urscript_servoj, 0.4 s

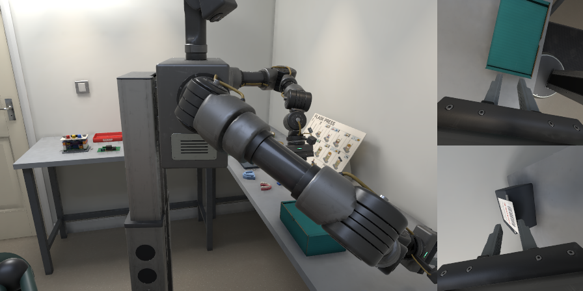R joints 62 43 -108 85 24 -33 -8, 707 -284 99, 91 17 -37, -37 -7 -93, 31. L joints 90 28 -105 124 -58 -14 100, 426 86 161, 6 -33 -94, -99 -15 0, 30. Torso joints 810. Base. Camera 75 -910 624, 5 95 -32, 100 -5 0
servoj([1.0761, 0.7507, -1.8796, 1.4891, 0.4258, -0.5698, -0.1339]) # right
rq_move(183) # right
servoj([1.5621, 0.4816, -1.8308, 2.1639, -1.0106, -0.2377, 1.7487]) # left
rq_move(185) # left
set_torso([0.810])
set_base([0.000, 0.000, 0.0000])

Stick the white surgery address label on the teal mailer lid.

servoj([1.0671, 0.6730, -1.8684, 1.3374, 0.3907, -0.5120, -0.0710]) # right
rq_move(186) # right
servoj([1.5631, 0.4810, -1.8306, 2.1658, -1.0115, -0.2384, 1.7512]) # left
set_base([0.000, 0.000, -0.0003])
